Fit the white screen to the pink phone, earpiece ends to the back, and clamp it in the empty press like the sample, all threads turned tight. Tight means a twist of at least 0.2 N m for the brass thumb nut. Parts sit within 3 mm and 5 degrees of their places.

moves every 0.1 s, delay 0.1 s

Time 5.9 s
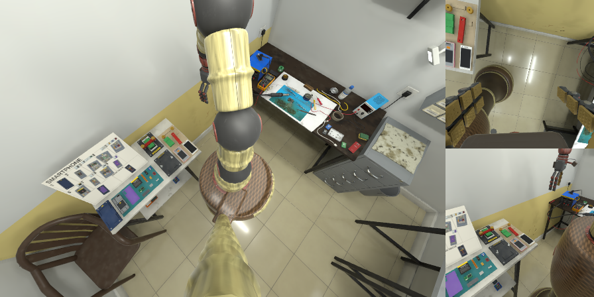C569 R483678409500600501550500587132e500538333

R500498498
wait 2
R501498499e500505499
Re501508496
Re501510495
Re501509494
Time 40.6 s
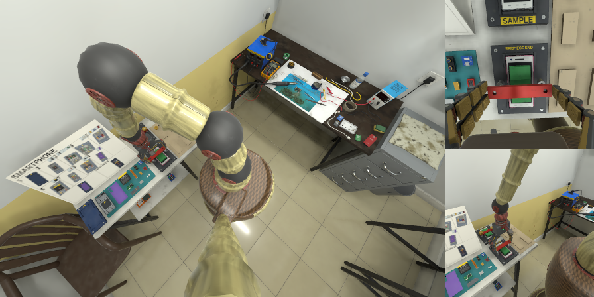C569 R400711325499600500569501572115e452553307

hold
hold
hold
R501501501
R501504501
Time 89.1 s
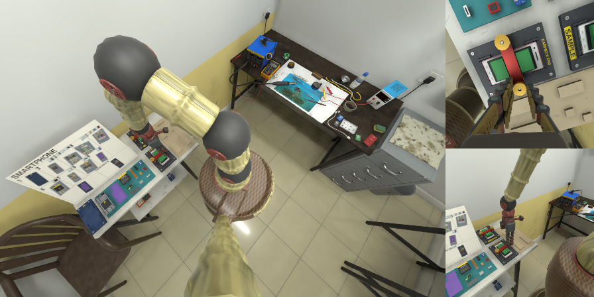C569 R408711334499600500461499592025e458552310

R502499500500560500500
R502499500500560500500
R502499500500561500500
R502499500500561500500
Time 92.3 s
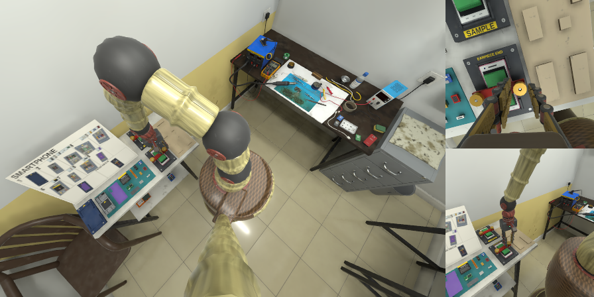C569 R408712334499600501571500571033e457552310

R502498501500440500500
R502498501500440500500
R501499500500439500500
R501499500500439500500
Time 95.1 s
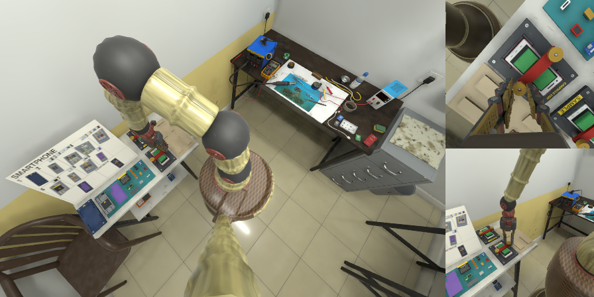C569 R408712334499600500400499506025e457552311

R501499500500560500500
R501499500500561500500
R501499500500561500500
R501499500500560500500
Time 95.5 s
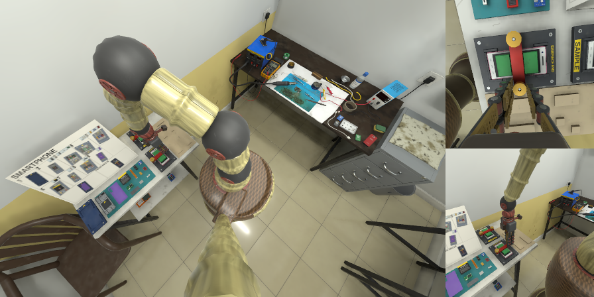C569 R408712334499600500442499581025e457552311

R501499500500560501500
R501499500500561501500
R501499500500561500500
R501499500500560500500
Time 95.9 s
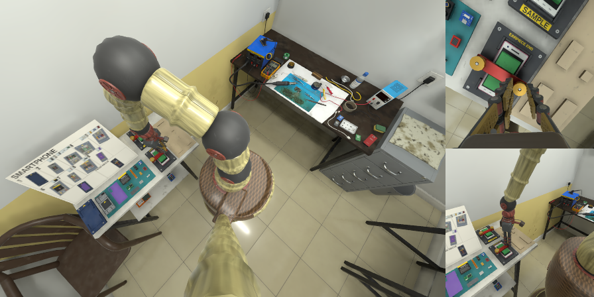C569 R408712334499600501526500597025e457552311

R501499500500560501500
R501499500500560501500
R501499500500560500500
R501499500500561500500
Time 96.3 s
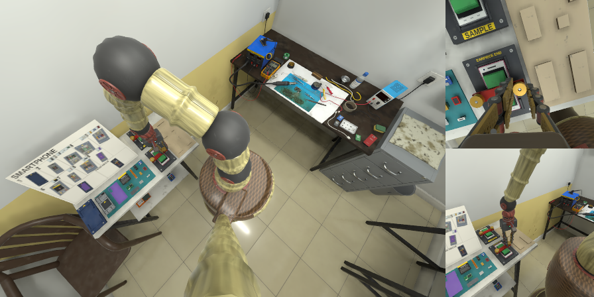C569 R408712334499600501591500541025e457553311

R501499500500561500500
R501499500500560500500
R501499500500560500500
R501499500500561500500
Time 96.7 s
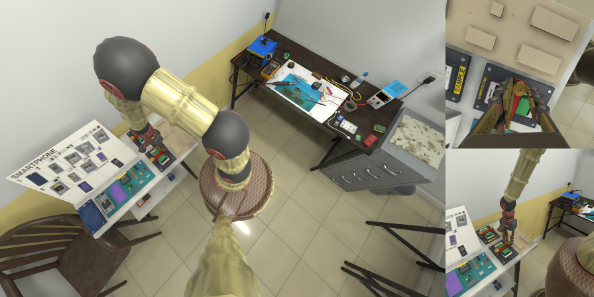C569 R408712334500600500590501456025e457553311

R501499500500561500500
R501499500500560500500
R501499500500558500500
R501499500500548500500
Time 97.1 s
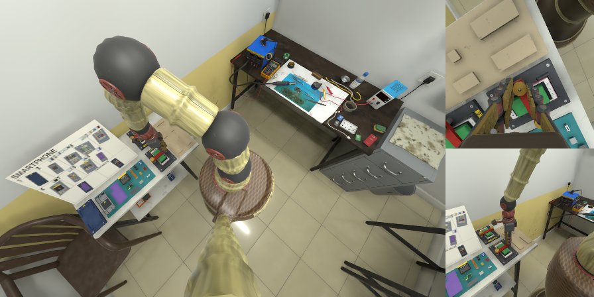C569 R408712334499600500522500403025e457553311

R501499500500535500510
R501499500500519500508
R501499500500504500500
R501499500500488500500
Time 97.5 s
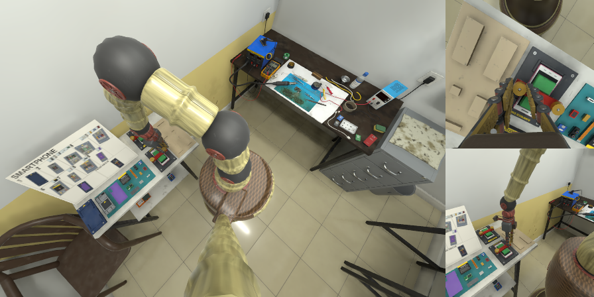C569 R408712334499600500479500402025e457553311

R501499500500474500500
R501499500500458500500
R501498500500446500500
R502498500500441501500
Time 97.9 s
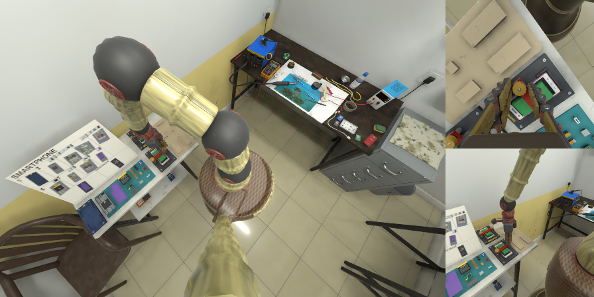C569 R408712334500600500526500403033e457553311

R502498501500440501500
R502498501500440500500
R501498501500440500500
R501499500500440500500
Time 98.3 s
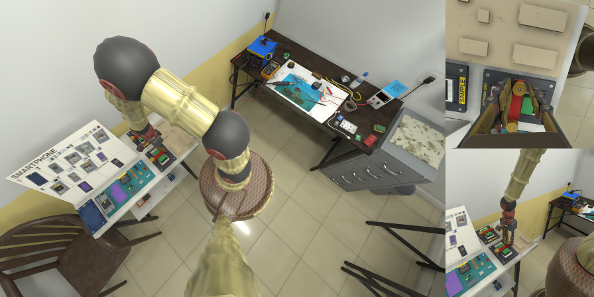C569 R408712334499600501591501458033e457552311

R501499500500440500500
R501499500500440500500
R501498500500440500500
R502498500500440500500
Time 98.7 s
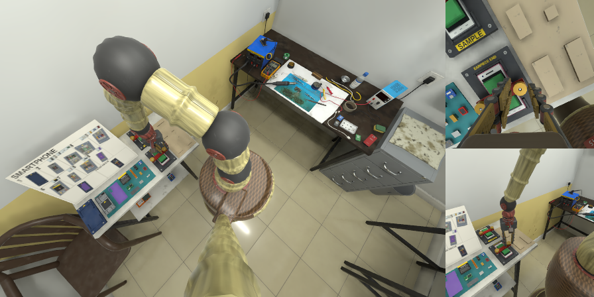C569 R408712334499600500590501544033e457553311

R501498501500440500500
R501499501500440500500
R501499501500439500500
R502499500500439500500
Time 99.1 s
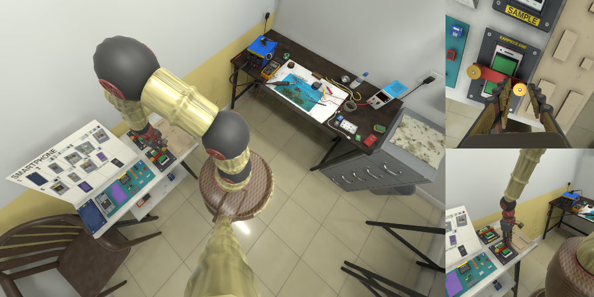C569 R408712334499600500512500599033e457553311

R501498500500440500500
R501498500500440500500
R501498500500440500500
R502499500500440500500
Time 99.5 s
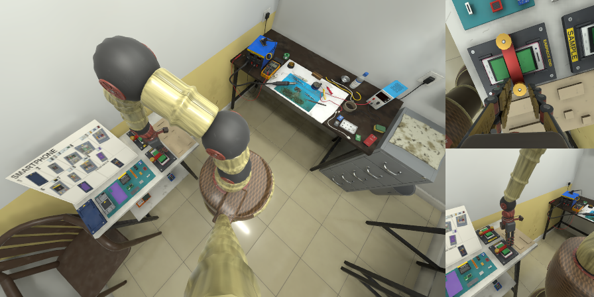C569 R408712334499600500439499579033e457553311

R501499500500440501500
R501499500500440501500
R501498501500440500500
R502498501500440500500
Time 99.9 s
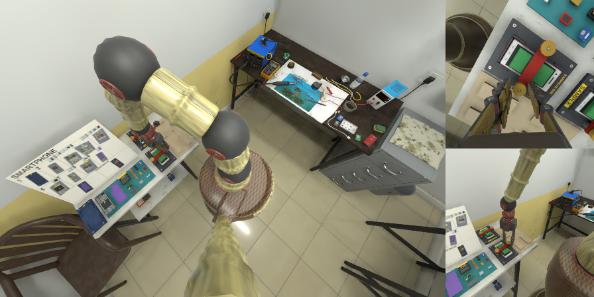C569 R408712333499600500400499503033e457553311

R501498500500442500488
R501499500500452500500
R501499500500465500500
R502498500500481500500
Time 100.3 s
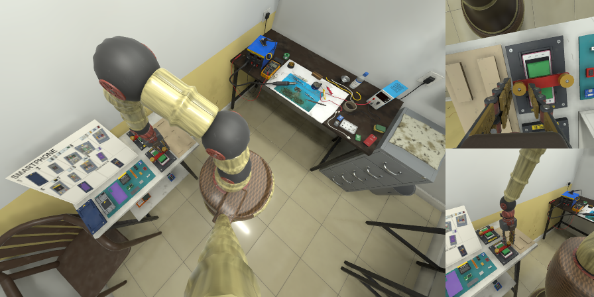C569 R408712334500600500426500433031e457553311

hold
R501498500
hold
R501498500500500500495
hold
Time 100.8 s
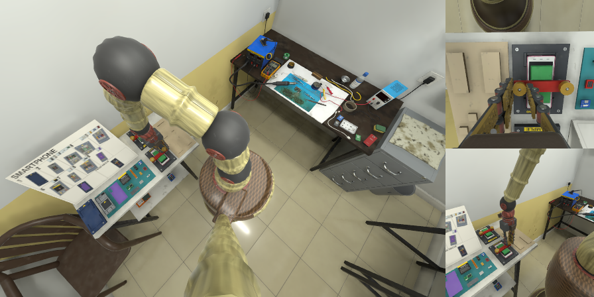C569 R408712333500600500433500426025e457553311

hold
R501498500500512501500
R501498500500527501500
R501498500500542500500
R501498500499553500500
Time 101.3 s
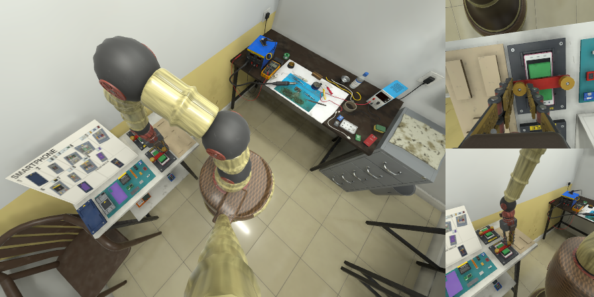C569 R408712333499600500421500439025e457553311

R501498500500559500500
R501498500500560500500
R501498500500560500500
R501498500500560500500
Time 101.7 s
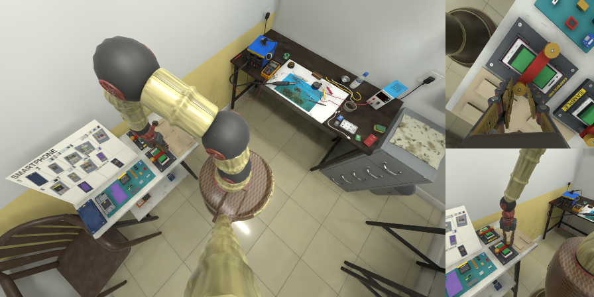C569 R408712333499600500401499517025e457553311

R501498500500561500500
R501498500500561501500
R501498500500560501500
R501498500500560500500
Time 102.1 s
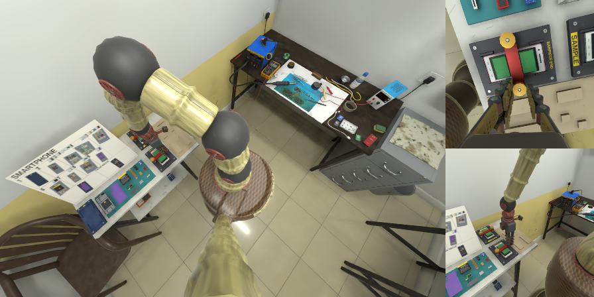C569 R408712334499600500451499587025e457553311

R501498500500560500500
R501498500500560501500
R501498500500560501500
R501498500500560500500
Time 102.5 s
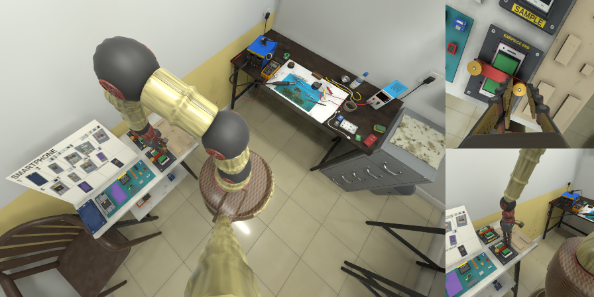C569 R408712334499600500536500593025e457553311

R501498500500560500500
R501498500500561500500
R501498500500561500500
R501498500500560500500
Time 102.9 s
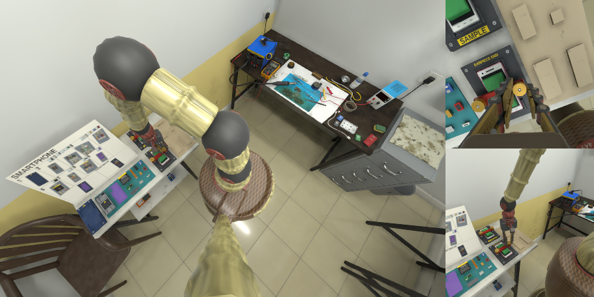C569 R408712334500600500595500531025e457553311

R501498500500560500500
R501498500500560500500
R501498500500560500500
R501498500500560500500
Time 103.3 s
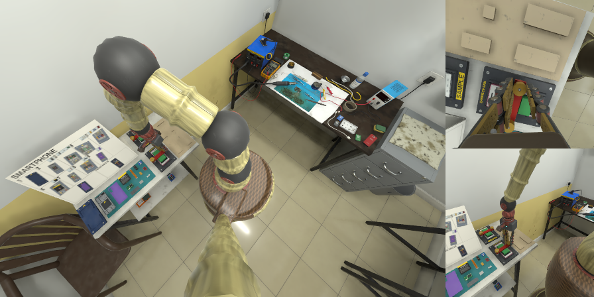C569 R408712334499600500585501447025e457553311

R501498500500560500500
R501498500500558500500
R501498500500548500500
R501498500500535500510
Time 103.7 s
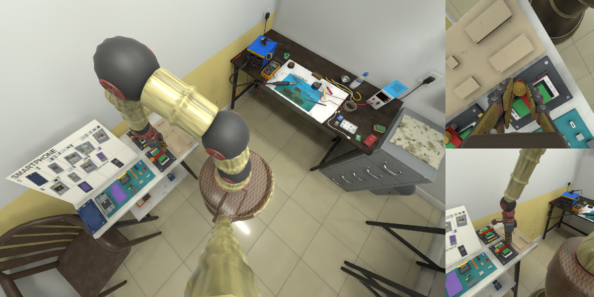C569 R408712334499600500514500401025e457553311

R501498500500519500508
R501498500500504500500
R501498500500488500500
R501498500500474500500
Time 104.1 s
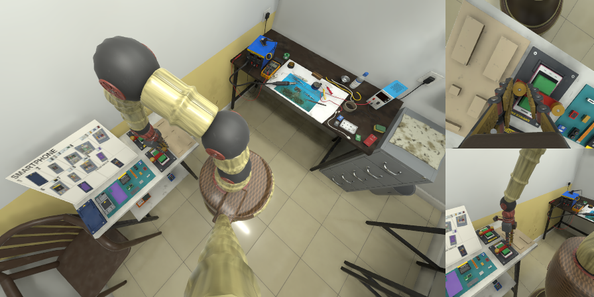C569 R408712334499600500484500401026e457553311

R501498500500458500500
R502498501500446500500
R502499501500441500500
R502499500500440500500
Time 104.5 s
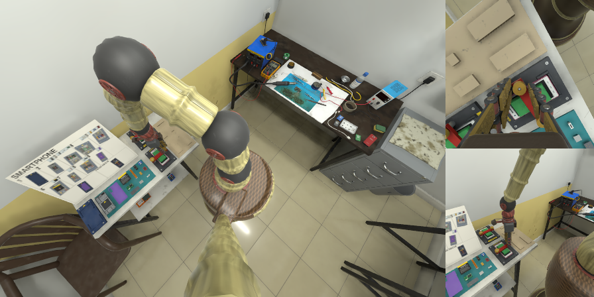C569 R408712334500600500537500407033e457553311

R501499500500440500500
R501498500500440500500
R501498500500440500500
R501498500499440500500
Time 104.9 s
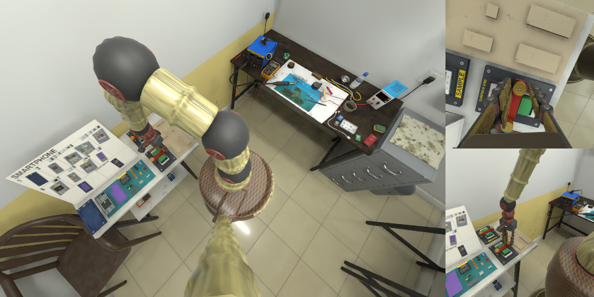C569 R408712334499600501595501470033e457553311

R502499501499440500500
R502499501500440500500
R501499500500440500500
R501498500500440500500
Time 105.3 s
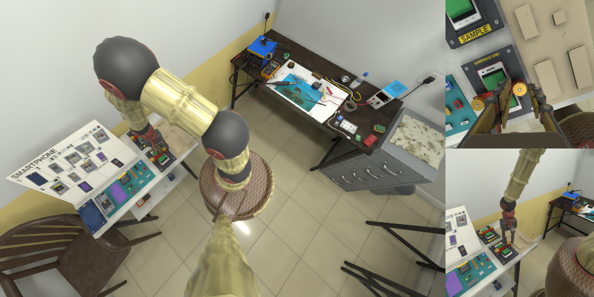C569 R408712334499600500584500554033e457553311

R501498500500440501500
R501498501500439501500
R502499501500439500500
R502499500500440500500
